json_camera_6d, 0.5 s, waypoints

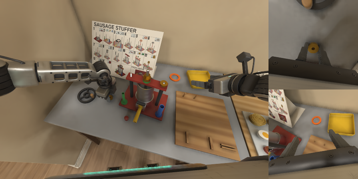R 306 -40 469, -23 -18 96, 95 -24 18, 90. L -136 45 606, 0 59 81, 35 -76 55, 29. Base. Head -4 54. Camera 530, 0 -59 -81
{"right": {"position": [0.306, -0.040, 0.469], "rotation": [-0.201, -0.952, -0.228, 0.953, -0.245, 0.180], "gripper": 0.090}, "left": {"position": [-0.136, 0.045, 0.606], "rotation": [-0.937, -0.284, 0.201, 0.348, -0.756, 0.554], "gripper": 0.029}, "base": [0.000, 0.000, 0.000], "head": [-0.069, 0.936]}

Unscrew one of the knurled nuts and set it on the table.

{"right": {"position": [0.305, -0.040, 0.469], "rotation": [-0.201, -0.952, -0.229, 0.953, -0.245, 0.180], "gripper": 0.090}, "left": {"position": [-0.136, 0.047, 0.608], "rotation": [-0.938, -0.282, 0.201, 0.346, -0.758, 0.553], "gripper": 0.048}, "base": [0.000, 0.000, 0.000], "head": [-0.070, 0.936]}
